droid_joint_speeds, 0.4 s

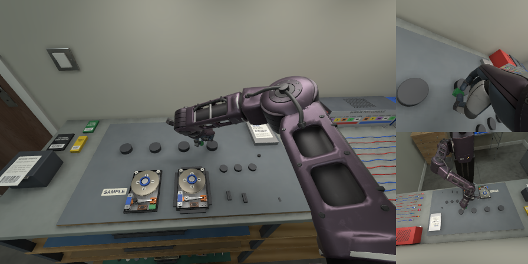R joints 102 9 -125 83 72 -76 121, 576 -39 903, -1 0 -100, 75 -66 -1, 3, tips 15 27 91, 15 48 92, 6 38 52, -9 35 47, -18 35 43. Torso joints 644. Base. Camera 135 -2 1371, 73 -4 -68, -5 -100 0

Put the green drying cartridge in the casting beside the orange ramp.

[0.00, -0.01, 0.00, -0.01, 0.00, 0.00, 0.00, 1.00, 0.000, 0.000, 0.000, 0.000, 0.000, 0.000, 0.000, 0.000, 0.000, 0.000, 0.000, 0.000, 0.000, 0.000, 0.000, 0.000, -0.033, -0.175, 0.327]
